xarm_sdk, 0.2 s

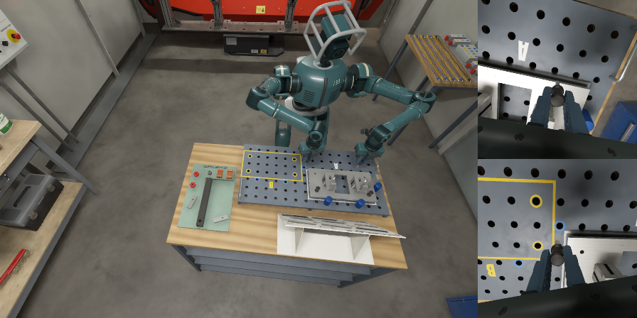R 452 -100 959, 0 0 -100, -15 99 0, 19. L 472 161 960, 0 1 -100, 11 99 1, 19. Base. Camera 1113 -424 1915, -57 -2 -82, 0 100 -3
right.set_servo_cartesian([452.0, -100.1, 959.4, 179.8, 0.3, -171.5])
right.set_gripper_position(144)
left.set_servo_cartesian([472.1, 161.4, 960.5, 179.6, 0.1, 173.8])
left.set_gripper_position(144)
base.move(0.0, 0.0, 0.0)

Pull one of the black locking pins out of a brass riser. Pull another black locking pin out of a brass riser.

right.set_servo_cartesian([417.2, -145.4, 961.4, 179.9, -0.1, -171.5])
right.set_gripper_position(0)
left.set_servo_cartesian([430.9, 127.1, 953.5, 179.8, -0.1, 173.8])
left.set_gripper_position(0)
